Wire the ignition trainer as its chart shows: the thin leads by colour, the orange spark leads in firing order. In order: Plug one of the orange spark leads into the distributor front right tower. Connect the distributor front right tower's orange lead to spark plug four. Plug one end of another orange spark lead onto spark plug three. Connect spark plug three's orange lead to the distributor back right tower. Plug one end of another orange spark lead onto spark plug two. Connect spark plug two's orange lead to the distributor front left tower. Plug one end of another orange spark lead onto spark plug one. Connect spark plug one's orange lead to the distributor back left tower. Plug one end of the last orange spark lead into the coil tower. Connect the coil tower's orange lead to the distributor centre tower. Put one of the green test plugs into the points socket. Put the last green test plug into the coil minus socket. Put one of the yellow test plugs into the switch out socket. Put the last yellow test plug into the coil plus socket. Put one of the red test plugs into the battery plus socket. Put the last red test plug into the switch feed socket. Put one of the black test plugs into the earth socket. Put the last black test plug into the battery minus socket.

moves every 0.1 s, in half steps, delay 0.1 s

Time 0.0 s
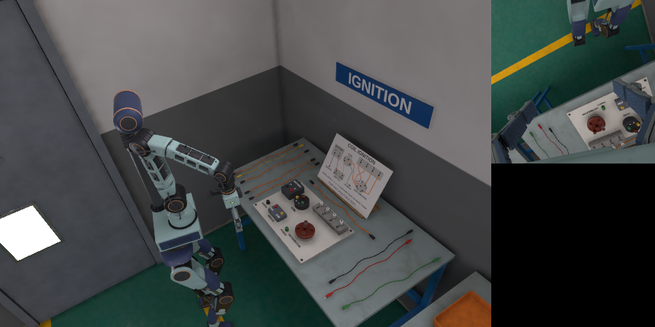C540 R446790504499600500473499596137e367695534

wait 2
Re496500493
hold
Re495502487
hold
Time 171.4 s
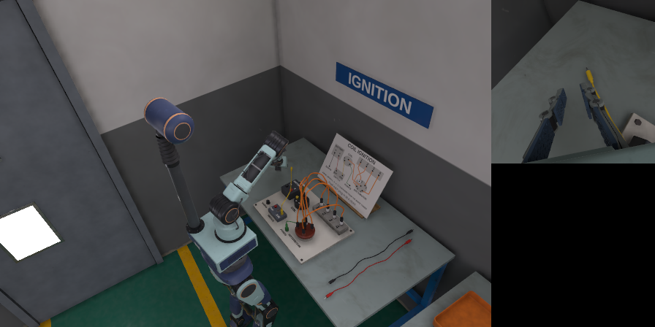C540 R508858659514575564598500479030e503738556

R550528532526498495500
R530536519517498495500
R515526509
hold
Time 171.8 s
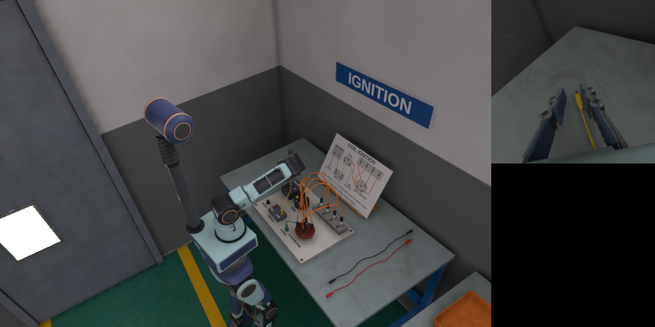C540 R519863667515562577598500480030e516761547

hold
R498502499
hold
R498506501
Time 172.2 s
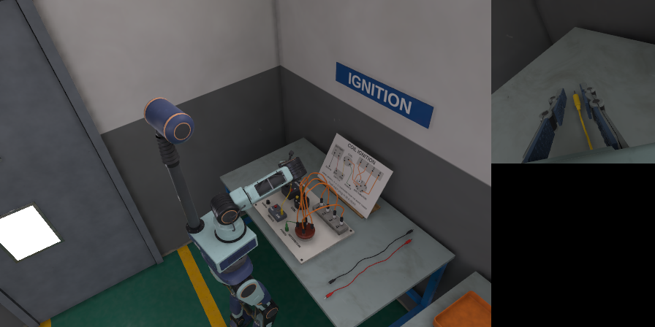C540 R520864667515561578598500480030e517764546

R499514502504500501500
R499524502506500500500
R502534499506502498500
R501536502506500498500
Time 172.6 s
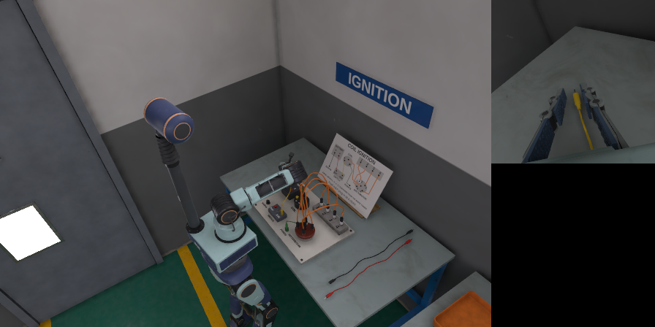C540 R520867667515559579598501480030e518769545

R500534500504500499500
R500524500502500499469
R500512500
hold
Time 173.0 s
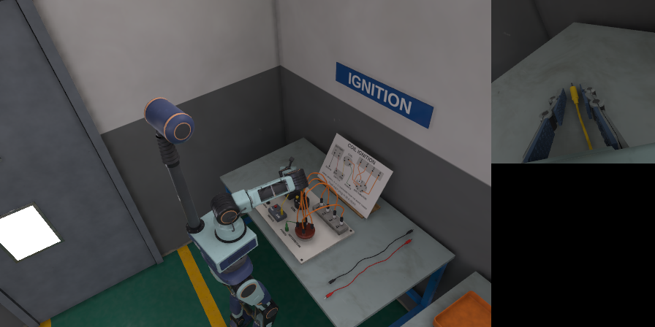C540 R520874668516557581598501480030e519779543

hold
hold
hold
R500506500
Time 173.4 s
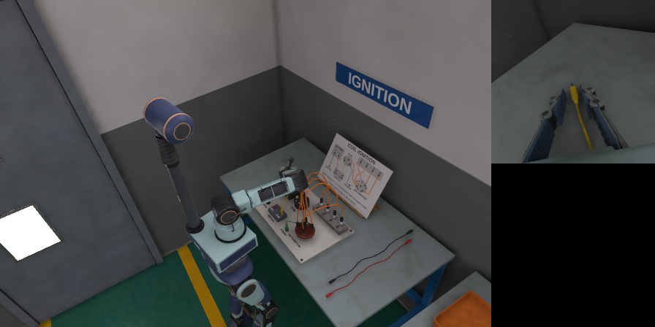C540 R520874668516556581598501480030e519780542

hold
hold
hold
hold
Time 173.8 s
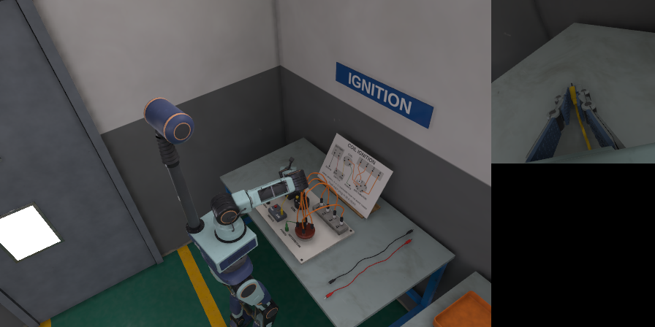C540 R520874668516556581598501480011e519780543

hold
R501482496496498501500
R499458490492496502500
R500438477486490502500
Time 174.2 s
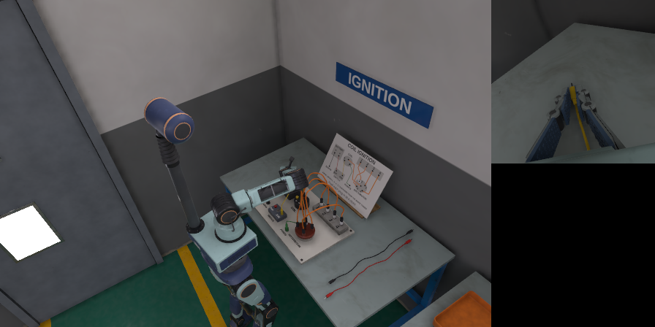C540 R520871667515558580598501481011e519778542

R498434461476484504500
R500436446468478504500
R502440435462474504500
R503446433459474500500
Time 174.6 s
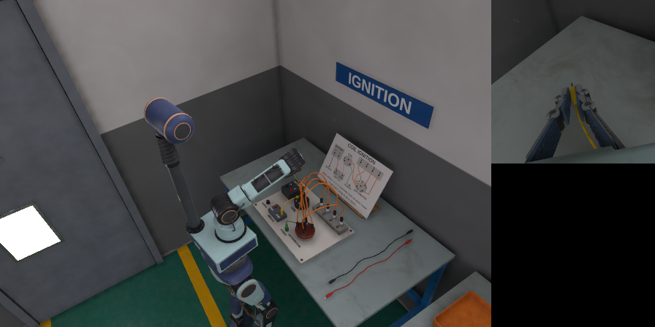C540 R520858657504571570600501494011e515750544

R505450431456472499500e411390546
R502456427454472498500e416420543
R503460423451472494500e423440539
R500462421450472490500
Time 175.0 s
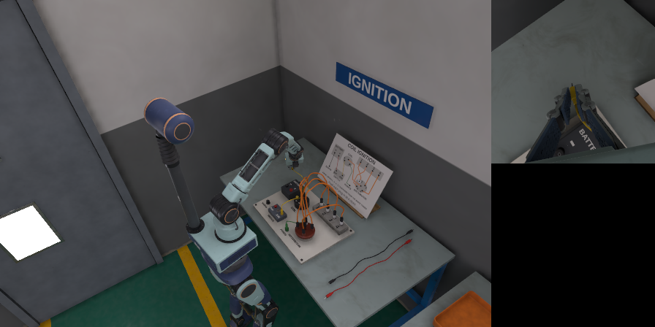C540 R521848642493589544599501514011e499727552

R499462418449474488500
R498460414447482487500
R500454411444488484500
R502460413444490482500
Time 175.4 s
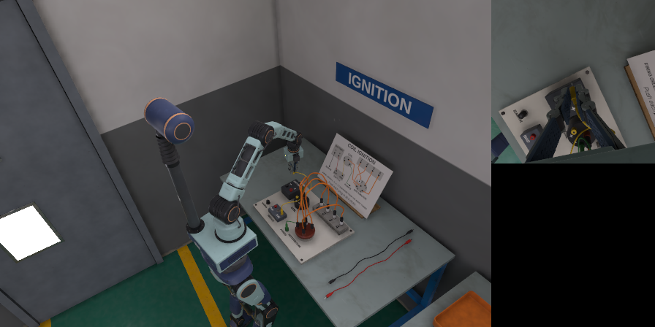C540 R521839624496600508595501530011e485718558

R504474412445490481500
R503500415443490480500
R501524423444490477500
R498544438451492480500
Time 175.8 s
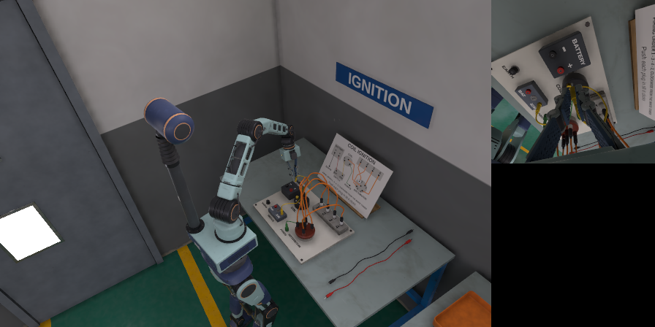C540 R521836606511595470593501537011e473717566

R497554455462494483500
R497552472477494490500
R498544486488496495500
R500526494
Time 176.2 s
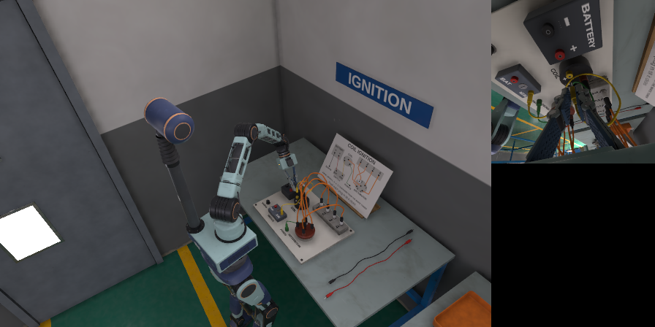C540 R521845597522584450591501541011e467729577

hold
R500500500500500500500
hold
hold
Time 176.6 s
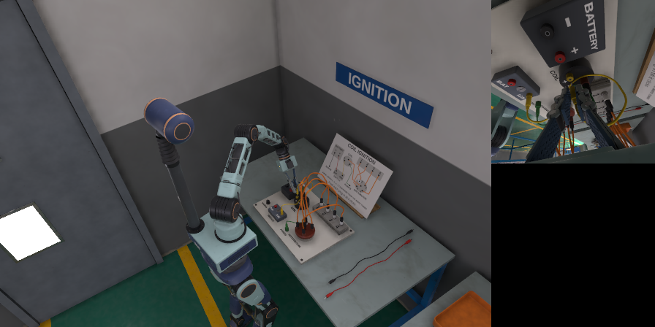C540 R521848597523583449591501541011e467731579

hold
R498504499496500499500
R496510499493500498500
R496512501493500496500
R498510501
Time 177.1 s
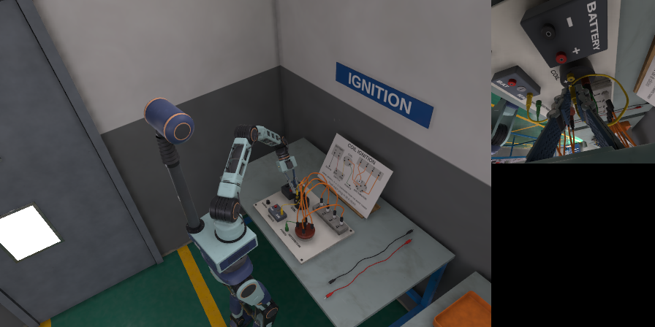C540 R520849596523581447591501541011e467733580

R500510500
R501510502
R500510500
R500514500
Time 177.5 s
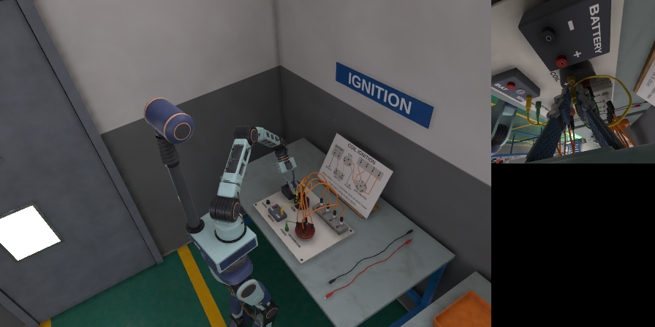C540 R520851597524580445591501541011e466736582

R501516498e510508499
R499516498
R499516498
R499518498
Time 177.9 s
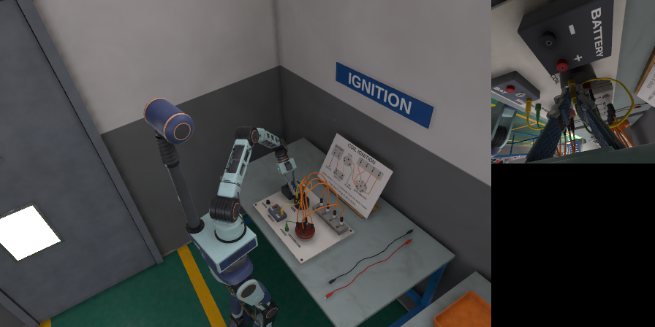C540 R520853597524580445591501541011e467737582

R501522498
R501526498
R499524498
R499528498
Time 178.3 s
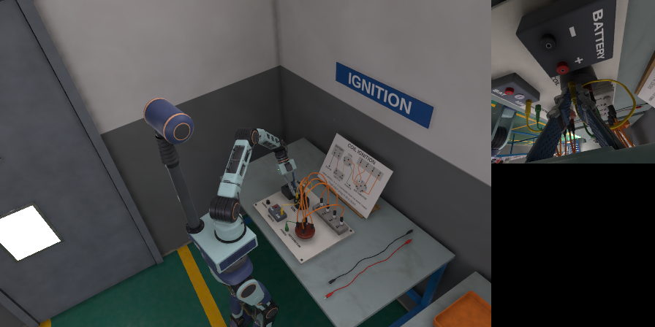C540 R520855597525579444591501541011e467739583

R499532498
R500502500502500501500
hold
hold
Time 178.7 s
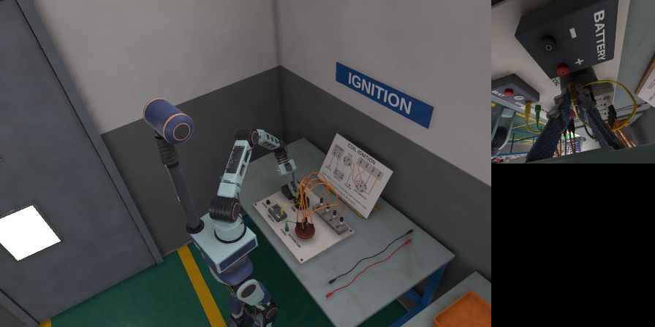C540 R520855597525579444591500541011e467739583

hold
hold
hold
R500496500502500501500
R500494500
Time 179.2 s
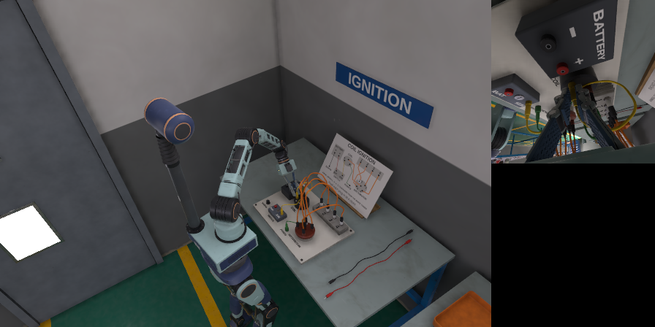C540 R520855597524580445591500541011e467738582

hold
hold
R498502501
R498510501
hold
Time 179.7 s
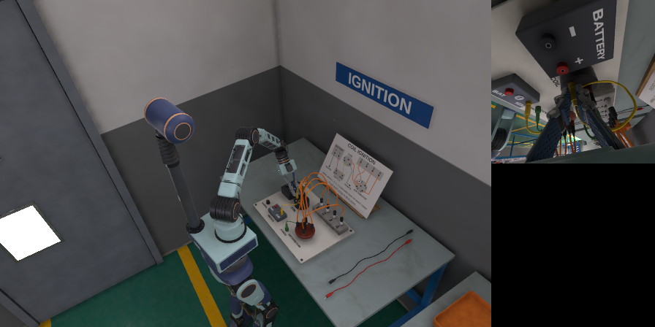C540 R520855597524581446591501541011e467737582

hold
R498506501
R498504501
hold
R498502501
hold
